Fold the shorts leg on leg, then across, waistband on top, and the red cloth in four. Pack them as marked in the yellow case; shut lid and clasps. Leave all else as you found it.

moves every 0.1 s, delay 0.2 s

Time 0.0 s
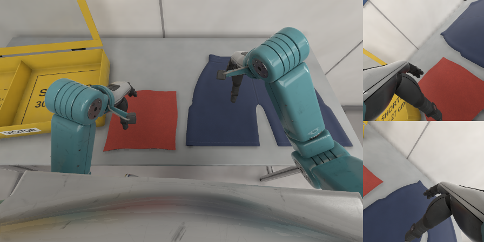C563 R538599333500600500507500600096t515488623i521606624m504606625e580596270 L458610317500600500493500400096t515512623i521394624m504394625e427609247 E504563

hold
E510496
E535486
E568473
E597462
E611457
E607458
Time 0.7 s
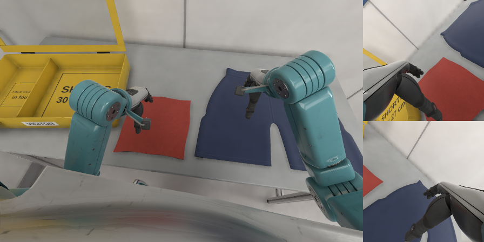C557 R560601319500600500531500595096t515488623i521606624m504606625e586597249 L479611322500600500469500405096t515512623i521394624m504394625e432611262 E517558

E585467
E552480
hold
hold
hold
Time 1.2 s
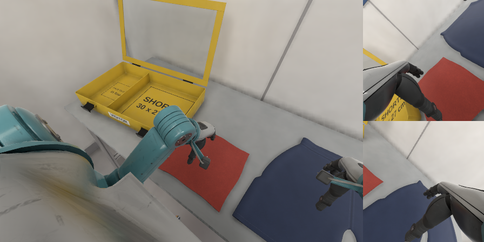C548 R590604284500600500567500574096t515488623i521606624m504606625e584600209 L517614320500600500433500426096t515512623i521394624m504394625e450614284 E541548

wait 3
B501499499
B504496493
B509489482
B515481470
B520474459
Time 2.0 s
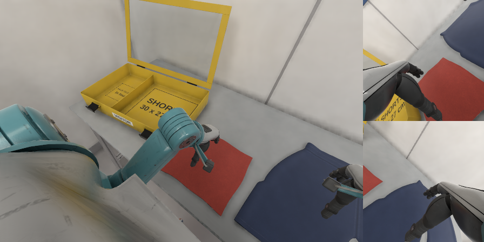C548 R591604283500600500568500574096t515488623i521606624m504606625e586600207 L518614320500600500432500426096t515512623i521394624m504394625e453614285 E542548

B525468449
B528463440
B531458434
B534455429
B535453425
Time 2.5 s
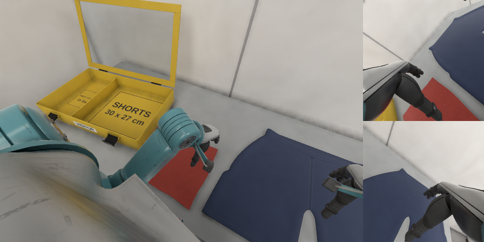C548 R591604283500600500568500574096t515488623i521606624m504606625e584600208 L518614320500600500432500426096t515512623i521394624m504394625e451614284 E542548

B535452424
B535452425
B534454428
B531457433
B528462439
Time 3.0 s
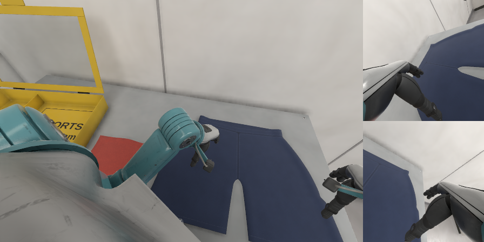C548 R590604283500600500567500574096t515488623i521606624m504606625e584600208 L518614320500600500432500426096t515512623i521394624m504394625e450614285 E542548

B525467447
B521473457
B516480467
B511487478
B505495490
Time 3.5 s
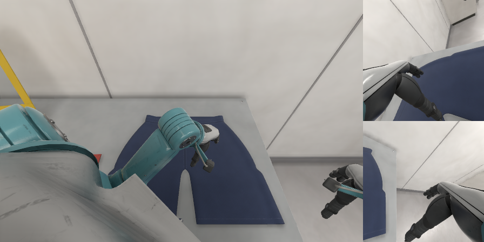C548 R590604283500600500567500574096t515488623i521606624m504606625e585600207 L518614320500600500432500426096t515512623i521394624m504394625e452614285 E542548

hold
hold
hold
hold
hold
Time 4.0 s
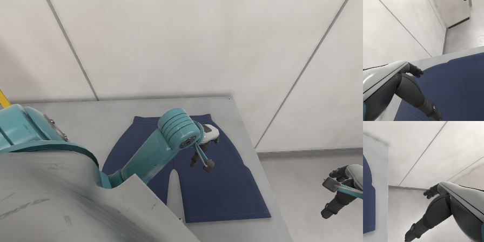C548 R591604283500600500567500574096t515488623i521606624m504606625e585600208 L518614320500600500432500426096t515512623i521394624m504394625e451614285 E542548

hold
hold
E487507
E463521
E440535
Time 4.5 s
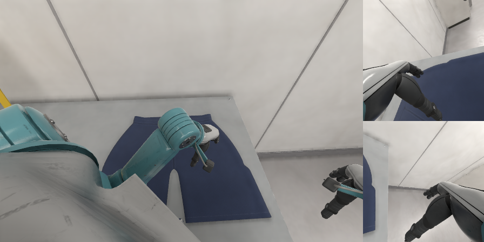C548 R590604283500600500567500574096t515488623i521606624m504606625e584600209 L518614320500600500433500426096t515512623i521394624m504394625e450614285 E542548

E435539
E451529
hold
hold
hold
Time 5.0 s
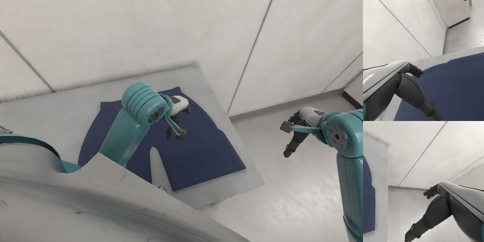C557 R573601308500600500545500589096t515488623i521606624m504606625e587597235 L493611324500600500455500411096t515512623i521394624m504394625e437611272 E526557

hold
hold
hold
R498500500500498500500 L500500502e497499504
R497500500500495500500 L500500506500501500500e494498509
R495501500500491500500t500505501i500497501m500498500 L499500510500502500500t500495501i500503501m500502500e495498510
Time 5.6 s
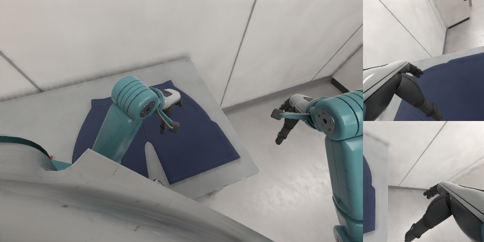C558 R571601310500600500542500591096t515488623i521606624m504606625e587597237 L491611324500600500457500410096t515512623i521394624m504394625e436611271 E525558

R493501500500488500500t500502501i500498501 L498500512500503500500t500498501i500502501e497498509
R491501499500485500500t500507502i500495502m500496500 L499500515500503500500t500493502i500505502m500504500e498498510
R491502499500484500500t500501500i500497500 L499501517500503500500t500499500i500503500
R491503499500483500500t500504501i500499500m500499500 L498502517500503500500t500496501i500501500m500501500
R491503500500483500500t500508501i500498500m500498500 L499501517500504500500t500492501i500502500m500502500
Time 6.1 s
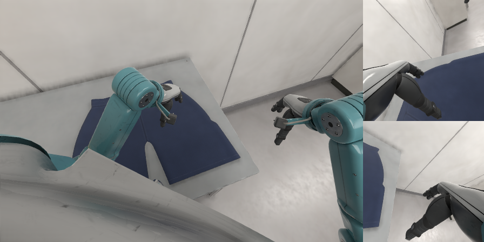C558 R567602310501600500517500598093t515494625i521600626m504602625e589597235 L491612332500600500452500412093t515506625i521400626m504398625e435609277 E525558

R491504500500483501500t500501500i500499500m500499500 L499501517500504500500t500499500i500501500m500501500
R491505500500483501500t500506501i500494501m500497500 L499502518500504500500t500494501i500506501m500503500
R492505499500483500500t500497499i500499500 L498502518500503500500t500503499i500501500
R492505500500483500500t500502500i500498500 L498502518501503500500t500497500i500502500
R491506500500483501500t500513501i500492501m500495500 L498502517501503499500t500487501i500508501m500505500
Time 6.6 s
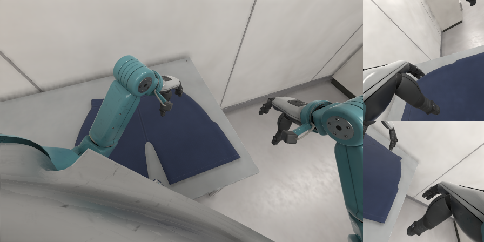C558 R562604310500600500489500599085t515499625i521597626m504600625e592596232 L490612341499600499446499416084t515501625i521403626m504400625e434607283 E525558

R492507500500483501500t500501499i500497499 L499503517500504499500t500499499i500503499m500505500
R492507499500483500500t500503500i500498500m500497500 L499503517500504500500t500497500i500502500m500503500
R493508500500483500500t500494499i500503499m500498500 L499503518500504500500t500506499i500497499m500502500
R493508500500484500500t500501500i500498500m500498500 L498504517500503500500t500499500i500502500m500502500
R493509500500484500500t500509500i500493500m500496500 L499504517500503500500t500491500i500507500m500504500
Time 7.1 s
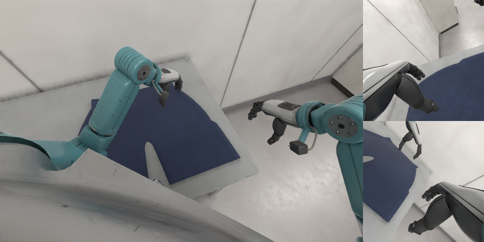C558 R558607310500600500458500591077t515502625i521593626m504595625e594595232 L489614350500600500441500420076t515497625i521407626m504405625e433605288 E525558

R493509499500483500500t500501499i500498500 L499504517501504500500t500501500i500499500m500501500
R493509499500483501500t500506500i500495500m500496500 L499504517501504500500t500493500i500505500m500505500
R494510500500483500500t500497499i500501500m500498500 L498505517500503500500t500503499i500500499m500502500
R494510500500483500500t500504500i500498500m500498500 L498505517500503500500t500498500i500503500
R493511500500483500500t500510500i500494500m500496500 L499506517500504500500t500487499i500510500m500506500
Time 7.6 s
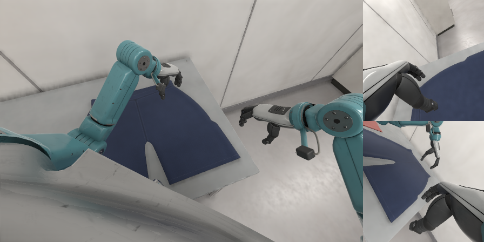C558 R554612309500600500432500574067t515507625i521588626m504590625e595593233 L489616359500600500436500423066t515492625i521412626m504410625e433603294 E525558

R493511500500483500500t500499500i500501500m500499500 L499506517500504500500t500501500i500501500m500501500
R494511500500483500500t500503500i500498500m500497500 L499506517500503499500t500495500i500505500m500503500
R495511500500483500500t500497500m500497500 L498506517501503499500t500505500i500498500m500502500
R495511500500483500500t500502500i500498500m500499500 L498507517501504500500
R494512500500483500500t500508499i500495500m500498500 L499507517500504500500t500501499i500500499m500502500
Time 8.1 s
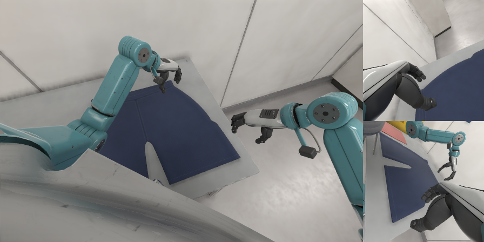C558 R551618309500600500413500549060t515511625i521585626m504586625e595592236 L488620368500600500431500428058t515488625i521417626m504413625e433600299 E525558

R495513500500483500500t500500499i500500499m500499500 L499507517500503500500t500498500i500502500
R495513500500484500500t500507499i500495499m500495499 L499507517500503500500t500491500i500507500m500503500
R495512500500484500500t500497500i500499500m500496500 L499508517500504500500t500499500i500501500m500501500
R495513499500483500500t500499500i500498500m500498500 L499508517501504500500t500492499i500506500m500504500
R496513500500483500500m500498500 L498509517501504500500t500501500i500499500m500502500
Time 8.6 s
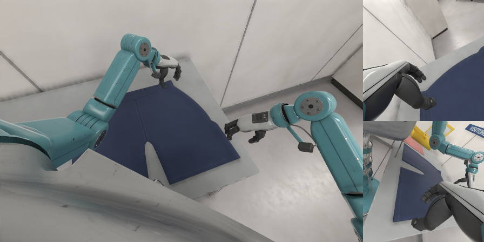C558 R548625309500600500402500520051t515516624i521581625m504582625e593591242 L488624377500600499426500433052t515485625i521421625m504417625e435596304 E525558

R496514500500483500500t500501500i500498500m500498500 L499511517500504500500t500497500i500503500
R496516500500483500500t500503500i500498500m500499500 L499516517500505500500t500502500i500499500m500503500
R496519500500483500500t500510500i500494500m500498500 L499522516500505500500t499500500i500501500
R497519500500485500500t500501500i500499500m500500501 L499524514501505500500t500498500i500502500m500501500
R497517500500487500500t500506500i500495500m500497500 L499522512501504500500t500493499i500505499m500501499
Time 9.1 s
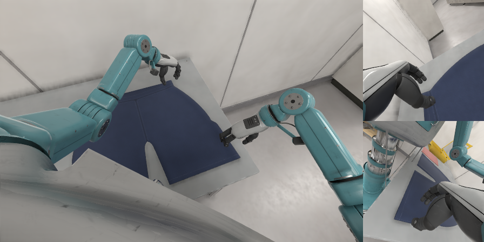C558 R546633309500600500401500488047t515517624i521578625m504580625e588589248 L487631386500600499420499439048t515484624i521422625m504421625e438592310 E525558

R498514500500490500500t500497500i500501500 L499517510500503500500t500499500i500501500m500501500
R499510499500493500500 L500513507500502500500t500502500i500499500m500502500
R500505500
L500502501
R500500500
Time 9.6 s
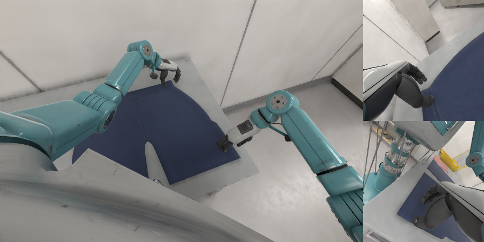C558 R545640309499600500404499472045t515517624i521577625m504577625e585588252 L487639391500600500417500444045t515483624i521423625m504423625e441589313 E525558

hold
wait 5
R500505500 L500506500
R500511500500500499500 L500511501500501500500
R500514500 L500513502
R500513500 L500512502
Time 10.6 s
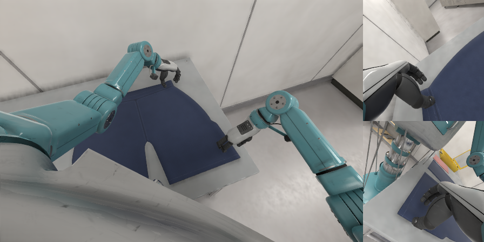C558 R545641309500600500404500472046t515517624i521577625m504577625e584589252 L487641391500600500417500444045t515483624i521423625m504423625e442589313 E525558

R500508500 L500509500
L500503500
hold
L500500500
hold
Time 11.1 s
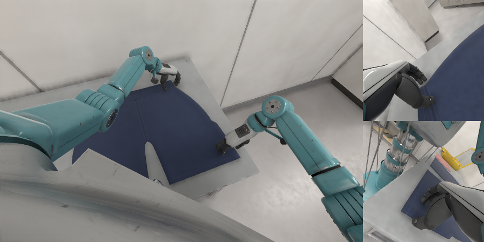C558 R545645309500600500404500472046t515517624i521577625m504577625e583589252 L487645392500600500417500444045t515483624i521423625m504423625e443589314 E525558

L500501500
R500501500 L500502500
L500502500
L500502500
R500501500
L500502500
hold
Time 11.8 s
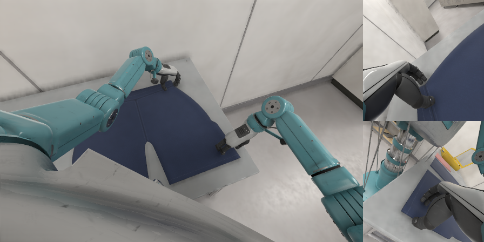C558 R545646309500600500404500472046t515517624i521577625m504577625e583589252 L487646392500600500417500444045t515483624i521423625m504423625e443589314 E525558

L500501500
R500501500 L500501500
L500502500
R500501500 L500502500
L500502500
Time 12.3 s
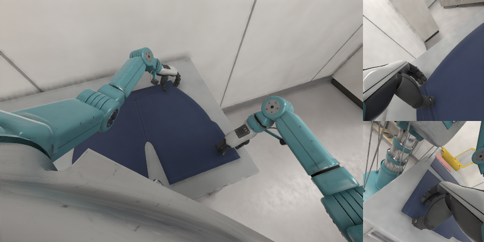C558 R545646309500600500404500472046t515517624i521577625m504577625e583590252 L487647392500600500417500444045t515483624i521423625m504423625e443589314 E525558

hold
R500500500499500500500
hold
hold
R500501500 L500501500
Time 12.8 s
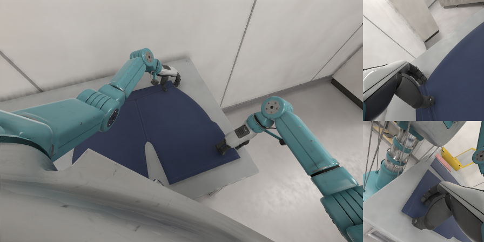C558 R545646309500600500404500472046t515517624i521577625m504577625e583589252 L487647392500600500417500444045t515484624i521423625m504423625e443589314 E525558

R500502500 L500502500
R500504500 L500503500
R500504500 L500504500
R500503500
L500505499
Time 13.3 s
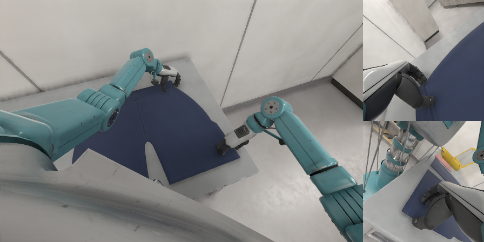C558 R545647309500600499404500472046t515517624i521577625m504577625e582590253 L487648392500600500417500444046t515484624i521423625m504423625e444588314 E525558

R500503500
L500505499500500499500
Rm500501501
hold
Ri500501501
R501503501 Lt501498500
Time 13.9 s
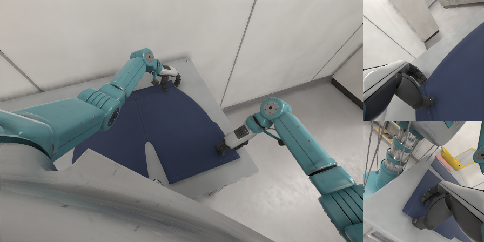C558 R545648309500600500404500472045t515517624i521576625m504577625e582590253 L487648392500600500417500444046t515484624i521423625m504423625e444588315 E525558

Lt501498501
Rm499501501
Ri500502500
Rm499501501
R500504500m500502501
Rt500502500i501498500m500498500 Lt501496499i500502500m500503500
Rt500505500i500496500 Lt501491499i500505500
R501503500t500502500i500498500 L499505500t502482497i500510499m500505499
Rt500504500i500496500m500498500 Lt502476494i500513497m500506498
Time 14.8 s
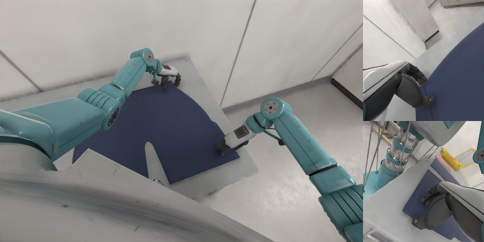C558 R545648309499600500404499472041t515519624i521575626m504575625e582590253 L487648392500600500417500444041t515482624i521427625m504425625e444588315 E525558

Rt501511498i500492498m500496499 Lt502476494i500513497m500508498
Rt502521495i500485497m500492498 L501504500t501485496
Rt502526493i500482496m500490498 Lt500498500i500502500m500503500
R501503500t501515496i500488497 L500503500t499504502i500499501m500501501
Rt500502500i500495499m500496500 L499504500t499506503i500497502
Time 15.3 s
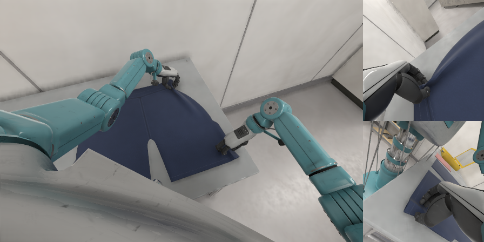C558 R545648309500600499404500472012t517538620i521562623m504567623e582590252 L487648392500600500417500444008t517460620i521440622m505433623e444589314 E525558

Rt499495502i500500501m500498501 Lt499507503
R501503500t499493503i500502502m500500502 L499505499t499507503i500497502
Rt499493503 L499506499m500501501
Rm500500501 Lt499506502
Rt500495501i500504501m500501501 Lt499507502i500496501m500500501
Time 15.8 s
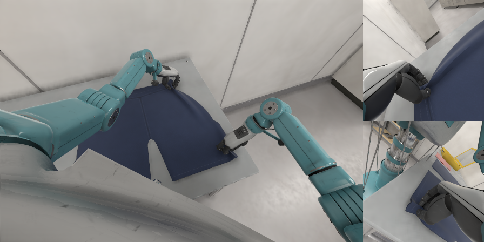C558 R545648310500600500404500472012t516535623i521559624m504564624e582590253 L487648392501600501417501444012t516463622i521438624m505434625e444588315 E525558

Rt500493501i500507501m500503501 Lt499510503i500494501m500498501
R501503500t499491502i500509502m500505502 L498506499t499511503i500493501m500497501
Rt499491502i500509502 Lt499512502
Rt500492501i500508501m500505501 Lt499513502i500496500m499497500
Rt500494501i501507501m500505501 Lt500513502
R501503500t500495501i501506501 Lt500512502
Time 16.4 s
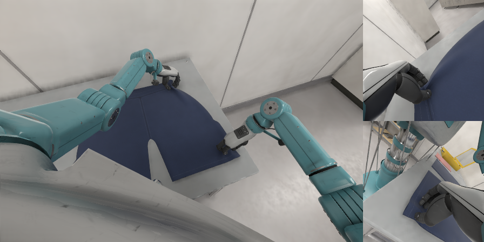C558 R545648310500600500404500472024t515527624i521566625m504567625e582590253 L487648392501600501417501444021t515468623i521432625m505432626e444588315 E525558

Rt500500501i501501501m500499501 Lt500505501i500502500m500503500
Rt500505499i500499500m500499500 Lt501498500m500502500
Rt501516496i500492498m500495499 L497506499t501487497i500509498m501505498
Rt502524492i499487496m500492497 L498506499t502478493i499514496m501507497
Rt502521493i499487496m500492498 Lt503474490i499517494m501509496
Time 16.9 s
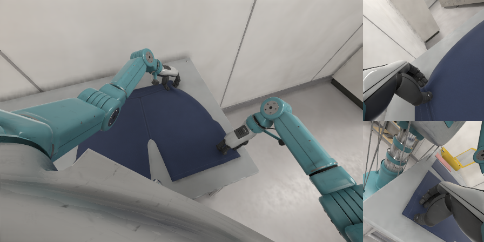C558 R545648310500600500404500472025t515528624i521567625m504568625e582590253 L487648392500600500417501444023t515470623i521432625m504432625e444588315 E525558

Rt503521491i499486495m501491497 Lt503479491i499514495m500508498
R500502500t502515493 L499504499m500506499
Rt502513495i500489497m500496499 Lt502485494
R500503501t501508497i500491498m500498500 L499505500t502488495i500510497
Rt501504499i500494499m500498501 Lt501492498i501508499m500503500
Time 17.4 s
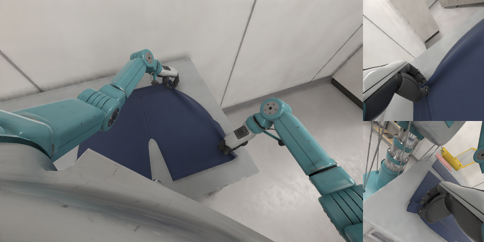C558 R545648309500600500404500472000t516544620i520559623m505559622e582590253 L487648392501600500417501444001t516456620i520440623m504440623e444589314 E525558

Rt501505498i500493498 L500506500
R501503500t501506498m500498500 Lt501489496i500509497m500505499
Rt501510497i500491497m500497499 Lt502485494i499512496m500507498
Rt502519491i499485494m500493497 Lt503477489i499517493m500509496
Rt503523489i499482493m500492497 L499506499
Lt503476488i499518492m500509496
Rt503523488m500492497
Rt503524488i499481492 Lt503476488
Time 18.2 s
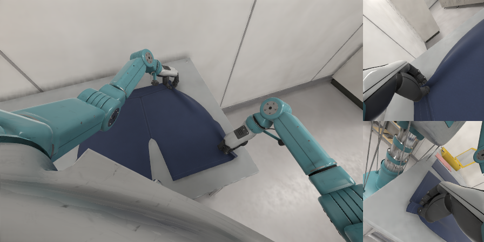C558 R545648309500600500404500472000t516543621i520558624m504557624e582590253 L487648392501600500417501444001t516457621i521441624m504441624e444588315 E525558

Rm501492496 L499505500i500519492m501509496
Ri501480491m501492496
Rt505524488
Ri501479491 Lt504475488
Rt502524487i495481492m500492497
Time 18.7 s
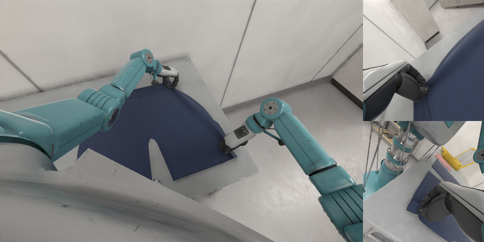C558 R545648310500600500404500472000t518545621i526556624m504556623e582590253 L487648392501600500417501444000t515457621i518441624m504442624e444589314 E525558

Ri493483493 Li502520492
Rt503524487 Lt504475487m500510496
Rt505524487i497481491m501492497 L499506500
Rt504525487 Li501521491
Lm501510495
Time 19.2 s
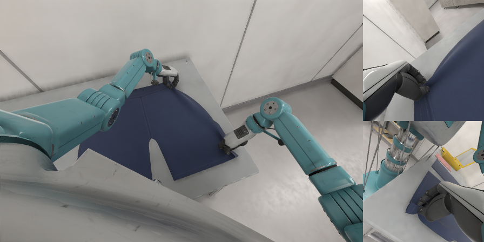C558 R545648310500600500404500472000t515545621i524555624m503555623e582590253 L487648392501600500417501444000t516456622i519441625m503442625e444588315 E525558

Lt503474487
Rm501492497 Lm501510495
Li493519492
hold
R501503500 Lt501473486
R501500500 L499503499m501511495
R500496500 L498500499500500500500
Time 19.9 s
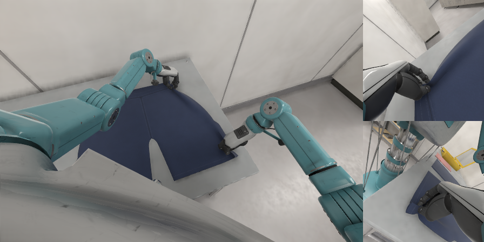C558 R545648310500600500404500472000t515545621i523555624m503555623e582590253 L487648392501600501417501444000t518457622i527442625m503443624e444588315 E525558

R499489500t505525487m501491496 L497495499i493520491
R497483499 L496489499502500499500
R496479498 L496484499502500498500
R494478498t505526486i496480491 L495483499502499497500i497522490
R493477497 L494483500503498496500
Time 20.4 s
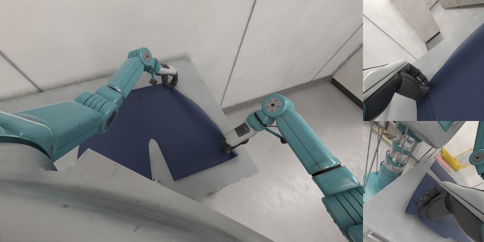C558 R544640309501600500404500472000t515546622i523556625m503555624e584589252 L486643392503600502417504444000t516456622i522441625m503444624e441590312 E525558

R492478496500501500500 L493483500503498496500
R491478496m501490496 L493484499503499496500
R490479496500501500500 L493485499503499496500
R488479495 L492486499503498496500
R487480494500501500500t504528485m502490495 L491486499503498496500
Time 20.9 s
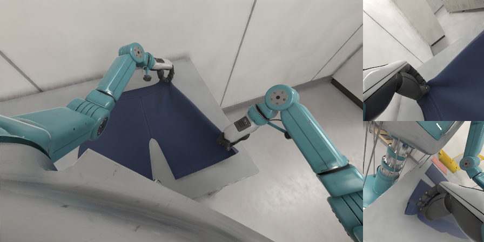C558 R539629307501600500404501473000t516545622i526554625m503554624e585588252 L483635391509599508419512442000t517456622i516440625m503446624e435593309 E525558

R485480494e503495503 L491486499503498496500
R485481494e506492505 L490487500503498496500
R486483493499501501500e504494504 L490488500503498496500
R487486493 L491491500503498496500
R489489495 L493493500503499497500
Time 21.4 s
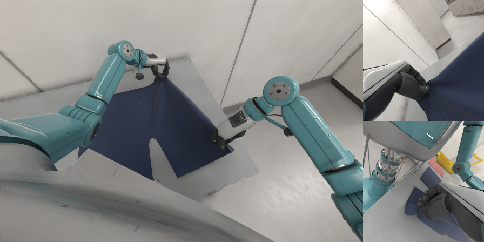C558 R532619304501600500403501475000t516545622i526554625m505555625e587586253 L478628391516598513422521440000t518456622i516440625m503446624e429595305 E525558

R492493496500500500500 L495496500
R496497498 L497498501
hold
L499500501
hold
